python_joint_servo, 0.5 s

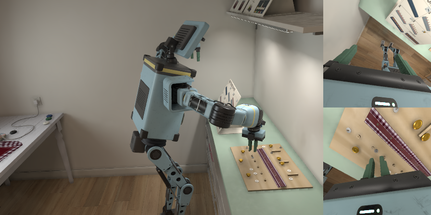R joints 105 84 -107 115 -100 71 -3, 363 -451 872, 0 0 -100, 58 -82 0, 16. L joints 148 62 -92 107 118 -115 51, 380 337 1249, 0 0 -100, 0 -100 0, 110. Torso joints 462. Base. Camera -405 -1512 1670, 23 90 -37, 95 -29 -10
right.servo_j([1.834, 1.474, -1.869, 2.007, -1.738, 1.237, -0.053])
right.gripper.move(0.016)
left.servo_j([2.590, 1.082, -1.601, 1.865, 2.065, -2.008, 0.887])
left.gripper.move(0.110)
torso.move(0.462)
base.move(0.000, 0.000, 0.000)

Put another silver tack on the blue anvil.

right.servo_j([1.753, 1.421, -1.900, 1.953, -1.785, 1.134, -0.033])
